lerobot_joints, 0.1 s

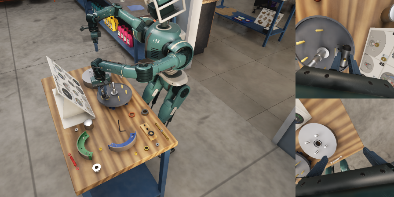R joints 135 73 -124 112 -75 95 -125, 384 -359 206, -1 0 -100, -33 -95 0, 110. L joints 97 19 -101 81 98 -82 143, 508 58 103, 0 0 -100, 99 -15 0, 23. Torso joints 391. Base. Camera 767 1065 947, -38 -64 -67, -87 50 1
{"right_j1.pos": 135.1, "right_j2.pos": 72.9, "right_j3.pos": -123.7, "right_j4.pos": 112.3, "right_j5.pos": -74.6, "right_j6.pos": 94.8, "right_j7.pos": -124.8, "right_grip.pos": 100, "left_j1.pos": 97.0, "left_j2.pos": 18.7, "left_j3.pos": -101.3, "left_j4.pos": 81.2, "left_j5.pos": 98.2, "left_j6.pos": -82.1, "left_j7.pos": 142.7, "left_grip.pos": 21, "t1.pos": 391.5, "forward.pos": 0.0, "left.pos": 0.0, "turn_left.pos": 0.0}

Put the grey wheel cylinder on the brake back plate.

{"right_j1.pos": 135.2, "right_j2.pos": 73.0, "right_j3.pos": -123.6, "right_j4.pos": 112.3, "right_j5.pos": -74.6, "right_j6.pos": 94.9, "right_j7.pos": -124.7, "right_grip.pos": 100, "left_j1.pos": 95.8, "left_j2.pos": 17.5, "left_j3.pos": -101.8, "left_j4.pos": 81.0, "left_j5.pos": 97.4, "left_j6.pos": -80.9, "left_j7.pos": 151.3, "left_grip.pos": 0, "t1.pos": 391.5, "forward.pos": -0.2, "left.pos": 0.0, "turn_left.pos": 0.0}
